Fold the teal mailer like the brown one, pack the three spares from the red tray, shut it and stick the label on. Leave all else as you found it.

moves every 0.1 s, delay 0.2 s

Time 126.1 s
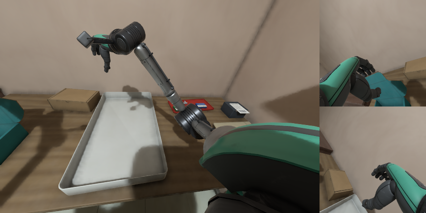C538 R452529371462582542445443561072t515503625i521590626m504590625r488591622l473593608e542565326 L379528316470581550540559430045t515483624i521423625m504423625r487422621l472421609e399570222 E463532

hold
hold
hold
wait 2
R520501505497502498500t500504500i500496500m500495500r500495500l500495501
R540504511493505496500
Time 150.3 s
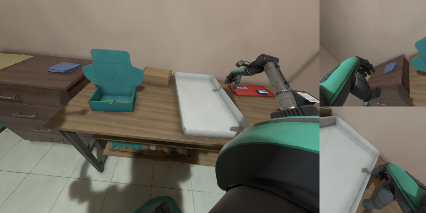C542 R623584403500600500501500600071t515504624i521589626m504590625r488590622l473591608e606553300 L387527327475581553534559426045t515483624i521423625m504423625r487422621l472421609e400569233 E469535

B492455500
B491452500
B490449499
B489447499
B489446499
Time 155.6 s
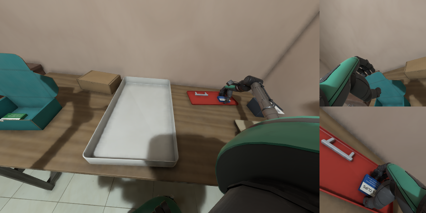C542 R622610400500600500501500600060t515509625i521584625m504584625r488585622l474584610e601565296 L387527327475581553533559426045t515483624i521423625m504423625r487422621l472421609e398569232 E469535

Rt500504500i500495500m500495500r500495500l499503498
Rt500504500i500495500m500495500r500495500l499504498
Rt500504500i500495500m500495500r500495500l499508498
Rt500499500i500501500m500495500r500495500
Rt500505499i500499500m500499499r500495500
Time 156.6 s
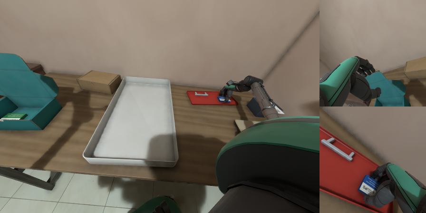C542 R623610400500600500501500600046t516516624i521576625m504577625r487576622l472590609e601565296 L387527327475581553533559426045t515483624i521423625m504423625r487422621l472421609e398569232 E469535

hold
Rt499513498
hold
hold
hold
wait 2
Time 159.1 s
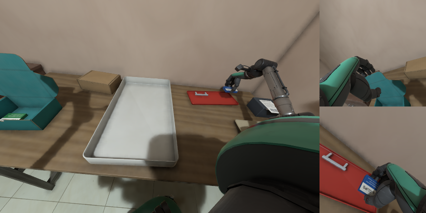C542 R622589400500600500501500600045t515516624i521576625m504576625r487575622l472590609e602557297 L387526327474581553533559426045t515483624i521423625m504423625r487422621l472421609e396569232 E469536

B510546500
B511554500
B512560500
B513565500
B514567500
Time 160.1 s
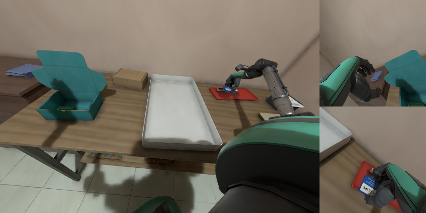C542 R623588400500600500501500600045t515516624i521576625m504576625r488576622l473590609e601557296 L387527327475581553534559426045t515483624i521423625m504423625r487422621l472421609e395569231 E469535

B509546500
B508537500
B505526500
B503515500
hold
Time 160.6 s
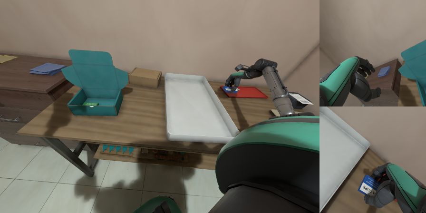C542 R623588401500600500501500600045t515516624i521576625m504576625r488576622l473590609e605557298 L387527327475581553534559426045t515483624i521423625m504423625r487422621l472421609e399569233 E469535

hold
hold
hold
hold
hold
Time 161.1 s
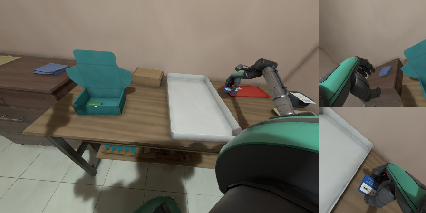C542 R622589400500600500501500600045t515516624i521576625m504576625r488576622l473590609e603557297 L387527327475581553533559426045t515483624i521423625m504423625r487422621l472421609e398569232 E469536

hold
hold
R478497497500499499500
R455493493500498498500
R443491491500497497500
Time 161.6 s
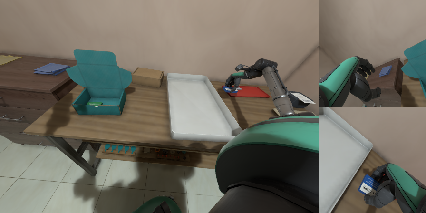C542 R623588400500600500501500600045t515516624i521576625m504576625r488576622l473590609e604557297 L387527327475581553533559426045t515483624i521423625m504423625r487422621l472421609e398569232 E469535

R443491491500497497500
R444493491500497497500
R445494492500498498500
R445494492500498498500
R445494491500497498500
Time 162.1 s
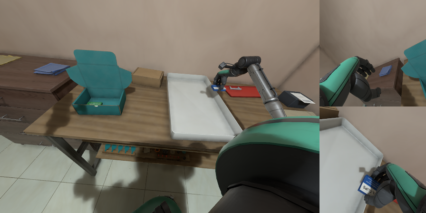C542 R597584397506600500497500600045t515516624i521576625m504576625r488576622l473590609e604564294 L387527327475581553534559426045t515483624i521423625m504423625r487422621l472421609e398569232 E469535

R445495491500497498500
R446497491499498498500e498488511
R446497492500498498500
R446498492500498498500
R445499492500497498500
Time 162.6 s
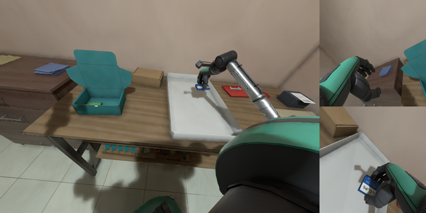C542 R566582393511599501493500600045t515516624i521576625m504576625r488576622l473590609e602560299 L387527327475581553534559426045t515483624i521423625m504423625r487422621l472421609e398569232 E469535

R445500493500497498500
R443501494500497498500
R443501495500498498500
R442500495500497497500
R442500495501497497500
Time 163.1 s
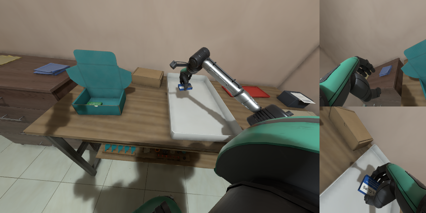C542 R537581389515599502488500599045t515516624i521576625m504576625r488576622l473590609e588563310 L387527327475581553534559426045t515483624i521423625m504423625r487422621l472421609e398569232 E469535

R442500494501497498500
R444501493501498498500
R446501492500498498500
R447501491500498499500
R449501489500499499500
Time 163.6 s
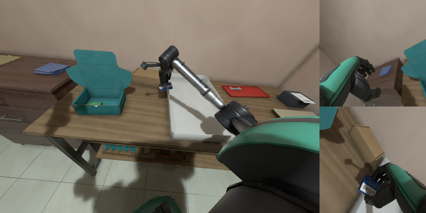C542 R510582387519598503484500599045t515516624i521576625m504576625r488576622l473590609e570567317 L387527327475581553534559426045t515483624i521423625m504423625r487422621l472421609e398569232 E469535

R452501486500499500500
R456501483499500503500
R459502481497501508500
R463502479494502513500
R465503478492502516500e485508494
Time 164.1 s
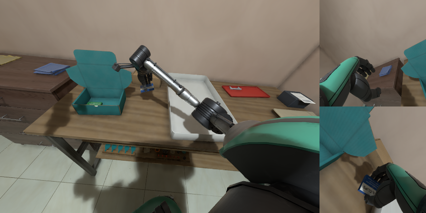C542 R482583379518598502483501599045t515516624i521576625m504576625r488576622l473590609e546569320 L387527327475581553534559426045t515483624i521423625m504423625r487422621l472421609e398569232 E469535

R466503479493503516500
R465503481495503513500
R460503485499503509500
R456502489503504506500
R453502492507505504500t501513499i500493499m499496500r500497499
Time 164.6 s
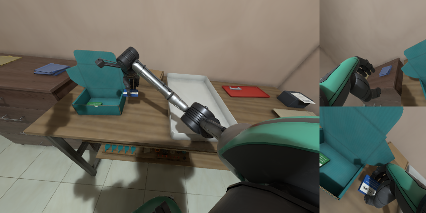C542 R462585369494599491486508599045t515516624i521576625m504576625r488576622l473590609e536573317 L387527327475581553533559426045t515483624i521423625m504423625r487422621l472421609e398569232 E469535

R454502495510505503500
R461503498509504502500
R469506501506502501500
R479518503502501498500
R486531503498501494500
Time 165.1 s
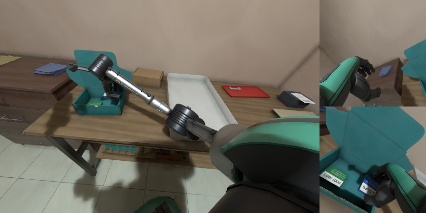C542 R439586367488599504494495600045t516516625i521576625m503576626r488575621l473590609e521571313 L387527327475581553534559426045t515483624i521423625m504423625r487422621l472421609e398569232 E469535

R491540503496501492500
R494540502496500492500
R497531501497500495500e492498497
R499519500
R501511501
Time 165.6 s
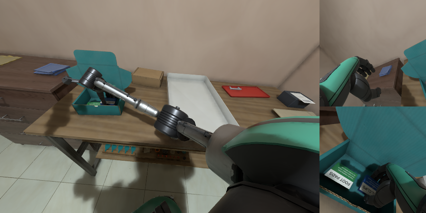C542 R434602368499600501494499600045t516516625i521576625m503576626r488575621l473590609e514570310 L387527327475581553534559426045t515483624i521423625m504423625r487422621l472421609e398569232 E469535

R501509500
R500506500t499513498m501497499
R500504499
hold
hold
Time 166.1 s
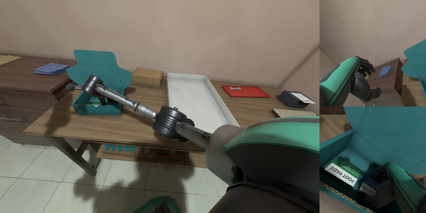C542 R433609368500600499494501600045t516516625i521576625m503576626r488575621l473590609e513570309 L387527327475581553533559426045t515483624i521423625m504423625r487422621l472421609e398569232 E469535

hold
Rt499507499i500496499m500498499r500499500
R500499500t501500500i500499500m500499500r500499500
R500498500t500499500i500501500m500501500r500501500l500501500
Rt500499500i500502500m500502500r500502500l500502499
R500498500t500499500i500503500m500503500r500503500l500503499
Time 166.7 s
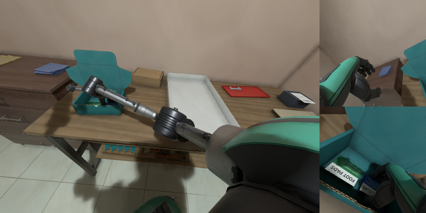C542 R433609368500600500494500600047t516514625i521576625m504576625r488575622l473590609e513570309 L387527327475581553534559426045t515483624i521423625m504423625r487422621l472421609e398569232 E469535

R500498500t500498500i500503500m500503500r500503500l500504499
Rt500492500i500508500m500509500r500510500l500507497
Rt499493500i500509500m500509500r500510500l499507497
Ri500507500l499505498
Rl499503499
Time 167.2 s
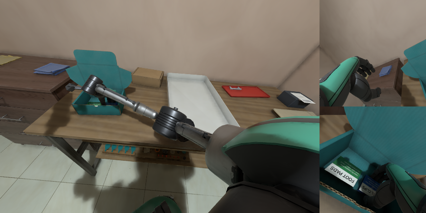C542 R433609368500600500494500600058t516509625i521582625m504583626r488583622l473593608e513570309 L387527327475581553534559426045t515483624i521423625m504423625r487422621l472421609e398569232 E469535

Rl499500500
R500499500l500498501
Rl500497501
R500498500l500496501
R501495499l500496502
R501487499501500502500l500497501
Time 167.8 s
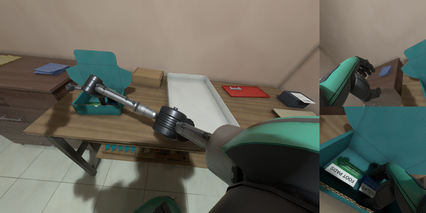C542 R433608368500600500494500600067t515506625i521587625m504587625r488588621l472593608e513570309 L387527327475581553534559426045t515483624i521423625m504423625r487422621l472421609e398569232 E469535

R502478499502500504500l500497501
R504466498504500506500l500499501
R505459497504500507500
R506461497504500506500
R507469497502499504500
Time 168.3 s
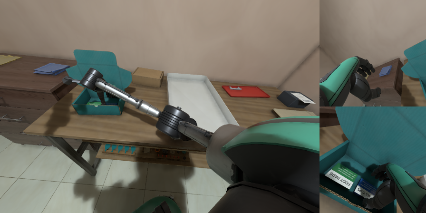C542 R434595367492600504495495600067t515506625i521587625m504587625r488588621l472590609e517571311 L387527327475581553533559426045t515483624i521423625m504423625r487422621l472421609e398569232 E469535

R514480498499499502500e514499508
R523490499496498500500e523498511
R537495501493497498500e533498514
R546497503491496497500e537501512
R551497506491495497500e537503508
